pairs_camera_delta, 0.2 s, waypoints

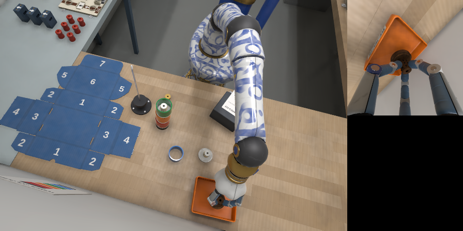R 149 271 587, -11 75 65, -4 65 -75, 18, tips 0 -16 145, 15 8 146, -15 8 146. Base. Camera 718, 5 -39 -92

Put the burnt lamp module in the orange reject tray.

position x=-3 y=+12 z=+25 rotation rx=+0.1 ry=-0.4 rz=+0.2 grip=-15 thumb thumb_x=+0 thumb_y=+4 thumb_z=-3 index index_x=-10 index_y=-4 index_z=-5 middle middle_x=+10 middle_y=-5 middle_z=-5
